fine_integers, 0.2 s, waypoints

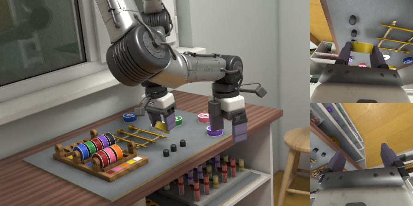R 329 -118 147, 0 0 -100, 64 -77 1, 94. L 109 58 102, 8 14 -99, -86 52 0, 52. Camera 453 -1286 628, -25 92 -31, 97 23 -10
32948,-11793,14708,29512,10625,32,9400,10871,5831,10166,-14723,26129,1225,5232

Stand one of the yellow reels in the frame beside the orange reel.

32923,-11779,14702,29510,10625,30,9400,8747,4353,10637,-15442,27408,36,4744
